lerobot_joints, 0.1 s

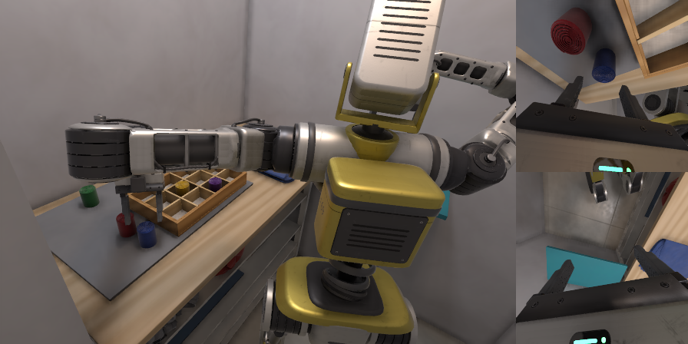R joints 127 46 -92 121 -55 97 -103, 308 -147 302, 0 0 -100, 0 100 0, 110. L joints 73 136 -94 122 -86 94 4, 35 506 98, -39 -13 -91, 32 -95 0, 67. Torso joints 377. Base. Camera -481 190 582, 86 5 -51, 10 -99 7
{"right_j1.pos": 127.0, "right_j2.pos": 45.5, "right_j3.pos": -92.3, "right_j4.pos": 120.9, "right_j5.pos": -55.3, "right_j6.pos": 97.1, "right_j7.pos": -102.9, "right_grip.pos": 100, "left_j1.pos": 73.2, "left_j2.pos": 135.8, "left_j3.pos": -94.4, "left_j4.pos": 121.7, "left_j5.pos": -86.4, "left_j6.pos": 94.0, "left_j7.pos": 3.8, "left_grip.pos": 61, "t1.pos": 376.7, "forward.pos": 0.0, "left.pos": 0.0, "turn_left.pos": 0.0}

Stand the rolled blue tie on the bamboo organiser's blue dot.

{"right_j1.pos": 127.0, "right_j2.pos": 45.5, "right_j3.pos": -92.3, "right_j4.pos": 120.9, "right_j5.pos": -55.3, "right_j6.pos": 97.1, "right_j7.pos": -102.9, "right_grip.pos": 100, "left_j1.pos": 73.3, "left_j2.pos": 135.2, "left_j3.pos": -94.7, "left_j4.pos": 121.2, "left_j5.pos": -86.5, "left_j6.pos": 93.7, "left_j7.pos": 3.9, "left_grip.pos": 61, "t1.pos": 376.7, "forward.pos": -0.1, "left.pos": 0.0, "turn_left.pos": 0.0}
